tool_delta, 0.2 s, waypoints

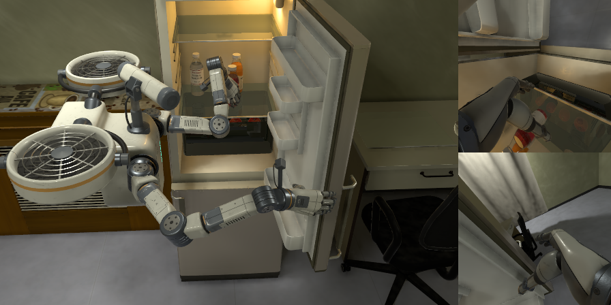R 258 839 1002, 33 47 82, 93 0 -37, 96, tips 15 -12 123, 21 106 124, 4 106 125, -13 107 122, -28 104 102. L -27 889 1716, -23 71 66, -81 -52 27, 96, tips 15 12 123, 21 -106 124, 4 -106 125, -13 -107 122, -28 -104 102. Camera 2011, 0 57 82, 100 0 0

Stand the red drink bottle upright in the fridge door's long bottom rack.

R520552512492521503500t500500500i500500500 L499499502492487509500
